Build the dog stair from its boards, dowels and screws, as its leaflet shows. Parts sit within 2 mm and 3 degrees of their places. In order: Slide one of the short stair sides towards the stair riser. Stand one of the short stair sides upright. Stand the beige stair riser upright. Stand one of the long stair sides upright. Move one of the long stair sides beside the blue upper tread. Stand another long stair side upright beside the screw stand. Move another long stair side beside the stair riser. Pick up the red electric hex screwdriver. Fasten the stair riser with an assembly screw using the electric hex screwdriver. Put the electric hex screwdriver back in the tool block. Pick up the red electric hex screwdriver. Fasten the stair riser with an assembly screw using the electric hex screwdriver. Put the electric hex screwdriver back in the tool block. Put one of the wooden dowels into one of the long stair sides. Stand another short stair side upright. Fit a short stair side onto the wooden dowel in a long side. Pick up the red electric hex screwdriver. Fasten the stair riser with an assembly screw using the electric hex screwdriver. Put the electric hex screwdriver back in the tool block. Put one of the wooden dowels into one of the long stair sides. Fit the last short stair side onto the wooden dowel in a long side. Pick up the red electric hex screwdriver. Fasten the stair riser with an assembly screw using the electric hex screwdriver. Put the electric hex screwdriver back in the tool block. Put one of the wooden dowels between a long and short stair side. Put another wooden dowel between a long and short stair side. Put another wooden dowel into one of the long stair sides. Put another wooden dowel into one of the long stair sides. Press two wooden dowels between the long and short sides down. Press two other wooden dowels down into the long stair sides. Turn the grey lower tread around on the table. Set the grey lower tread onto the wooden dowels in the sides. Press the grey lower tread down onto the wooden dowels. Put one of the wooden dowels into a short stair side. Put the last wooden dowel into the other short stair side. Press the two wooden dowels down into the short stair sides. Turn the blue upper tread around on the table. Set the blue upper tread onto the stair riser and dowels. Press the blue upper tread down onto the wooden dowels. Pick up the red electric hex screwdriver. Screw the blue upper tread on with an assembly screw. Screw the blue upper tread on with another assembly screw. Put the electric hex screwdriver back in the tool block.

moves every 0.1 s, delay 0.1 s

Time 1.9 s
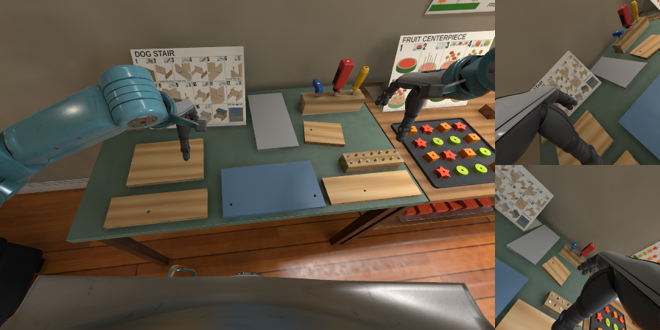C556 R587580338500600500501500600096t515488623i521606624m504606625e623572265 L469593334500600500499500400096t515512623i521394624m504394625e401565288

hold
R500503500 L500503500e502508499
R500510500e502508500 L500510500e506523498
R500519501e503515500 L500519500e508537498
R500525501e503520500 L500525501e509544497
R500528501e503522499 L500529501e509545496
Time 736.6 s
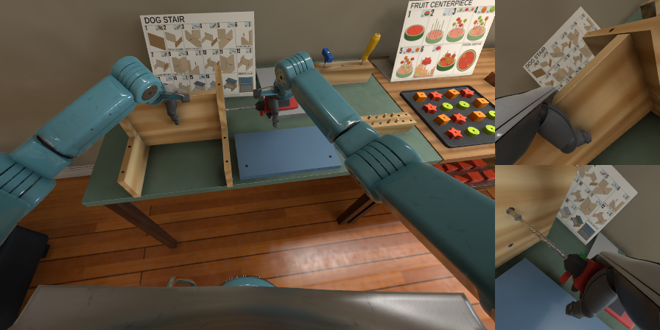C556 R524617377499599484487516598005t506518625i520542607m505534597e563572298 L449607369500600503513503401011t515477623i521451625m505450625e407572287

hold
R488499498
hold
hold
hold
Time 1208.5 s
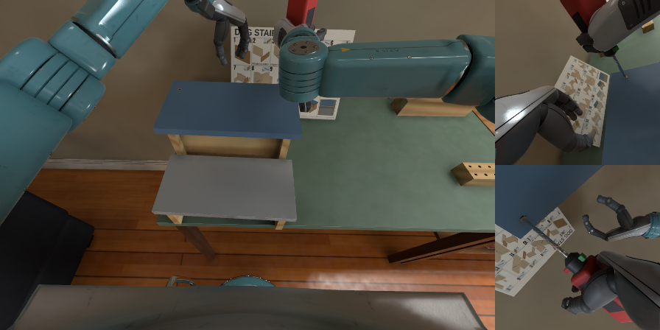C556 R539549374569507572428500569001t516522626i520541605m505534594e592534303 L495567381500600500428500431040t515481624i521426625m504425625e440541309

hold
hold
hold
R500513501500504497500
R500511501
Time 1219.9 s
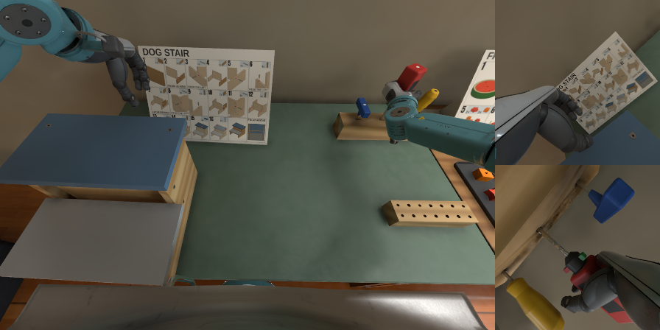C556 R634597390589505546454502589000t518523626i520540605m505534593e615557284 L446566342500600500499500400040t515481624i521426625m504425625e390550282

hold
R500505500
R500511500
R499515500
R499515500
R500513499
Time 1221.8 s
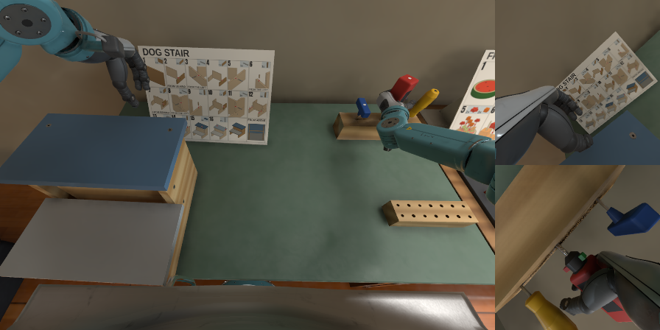C556 R634606390589505546454501589006t518519626i521544607m505536596e611562285 L446566342500600500499500400040t515481624i521426625m504425625e390550282

R499499500t497489499i501535517m500537525
R497499499t497489498i500544514m499536521
R495499497t497491498i498535506m499525510
R495496497t499496498i499509501e504494500
R497493499t500502500i500494500m500506502
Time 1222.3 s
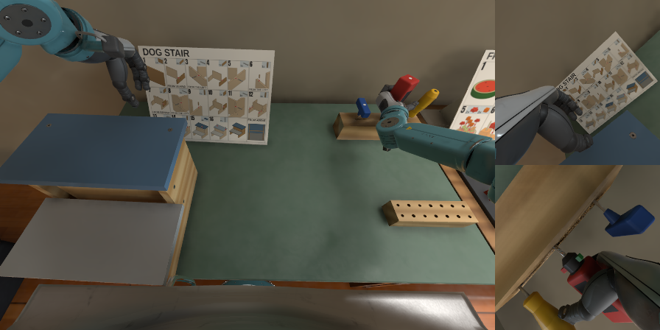C556 R633605389589505546454501589061t515507624i521589625m504577623e612562285 L446566342500600500499500400040t515481624i521426625m504425625e390550282

R499491500t501504501
R500492500
R500494500m500501500
Rt500501500
Rt500501500
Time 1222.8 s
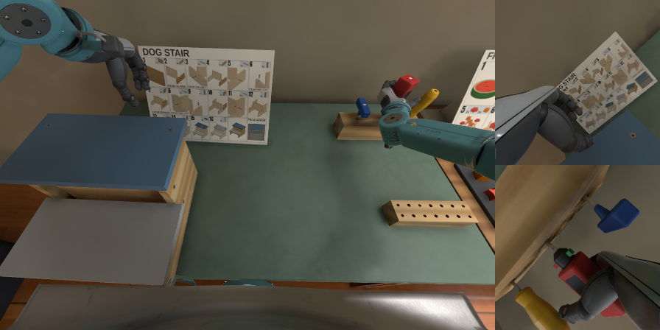C556 R632601389589505546454501589059t515509624i521583625m504583625e614559285 L446566342500600500499500400040t515481624i521426625m504425625e390550282

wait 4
R500501500
hold
hold
hold
R500487500
R500474500
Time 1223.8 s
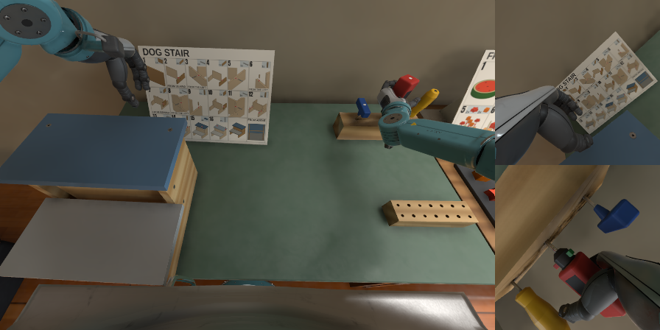C556 R632602389589505546454502589058t515510624i521583625m504583625e614559285 L446566342500600500499500400040t515481624i521426625m504425625e390550282

R500462500
R500457500
R501456500e512477496
R501460500
R500468500
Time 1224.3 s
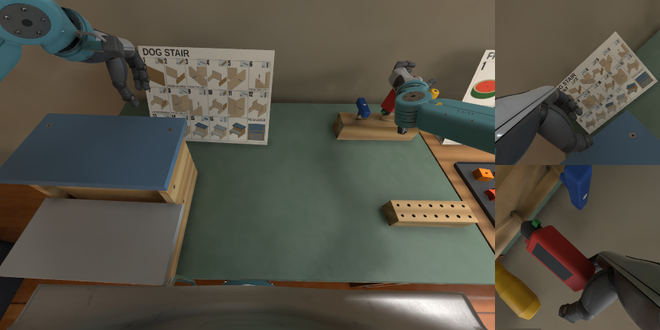C556 R632583389589505546454502589058t515510624i521583625m504583625e620550282 L446566342500600500499500400040t515481624i521426625m504425625e390550282

R500476500
R500486500
hold
hold
hold
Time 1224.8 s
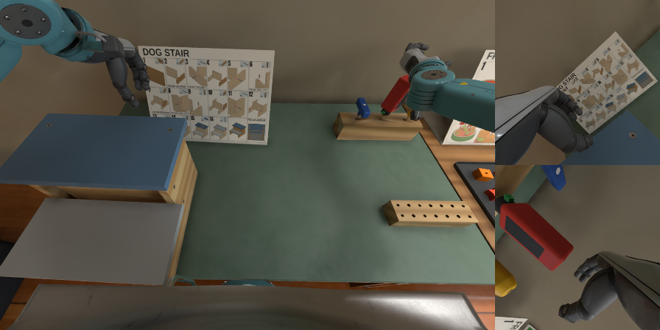C556 R632573389589505546454502589058t515510624i521583625m504583625e623545280 L446566342500600500499500400040t515481624i521426625m504425625e390550282

R493495491499502506500t500495500i500506500m500506500 L497498498t500505500i500494500m500494500
R486490481497504513500t500489500i500511500m500511500 L494495495t500511500i500489500m500489500
R483486475496504516500 L492493493t500516500i500484500m500484500
R483487473496505517500 L492493493t500515500i500485500m500486500
R483487473496505518500 L492493494
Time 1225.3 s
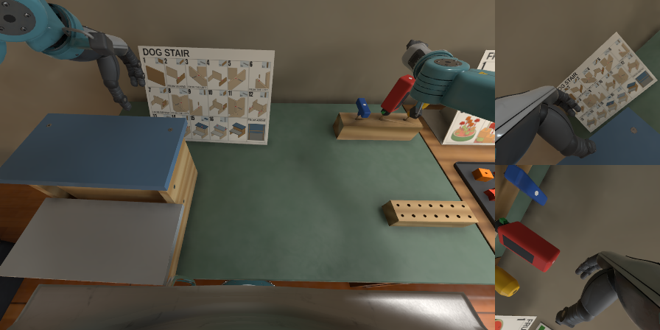C556 R627569381588522541458498591078t515500625i521593625m504593625e626542277 L444564340500600501499501400066t515493625i521412625m504412625e388549281

R482487474496505518500e508486490 L491492494i500496500m500496500
R482487474496505518500 L489490492
R482487473496506518500 L488490491
R483486473496506518500 L489490491
R483487474495505518500 L489490492
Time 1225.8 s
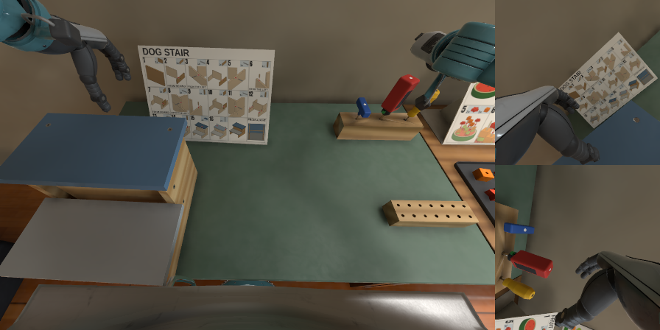C556 R617563366579552531468492594080t515499624i521594625m504594625e630536271 L439559335500600501499501400080t515500624i521406625m504406625e384546276

R484487474495505519500 L488490492
R484487474496505519500 L488489491
R484487474496506518500 L488489491
R484488474496505518500 L488490491
R484488474496505518500 L489491492
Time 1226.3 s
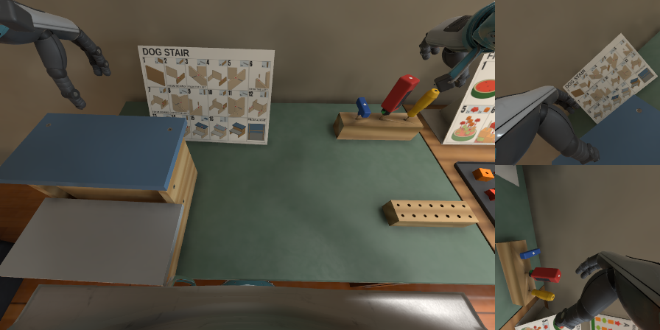C556 R608558352561577520479491597080t515499624i521594625m504594625e633532266 L433554331500600501499501400080t515501624i521406625m504406625e381543271

R484488473495505518500 L490491492
R484488474495505518500 L491491493
R484488474496505518500 L491492493
R484488474496505518500 L492493494
R485488473495505518500e505493489 L493494494
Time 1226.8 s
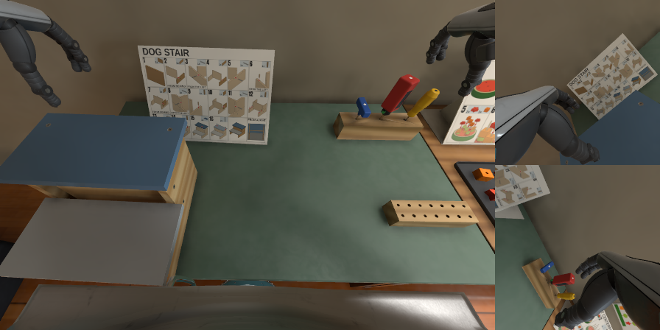C556 R599552338534594510490493599080t515499624i521594625m504594625e635530261 L428549327500600501499501400080t515501624i521406625m504406625e378541266

R485489474495505518500 L493494495
R485490475496505517500 L494495496
R486491477496504516500 L494495496
R489492480496504513500 L494495497
R493495488498502508500 L497497498
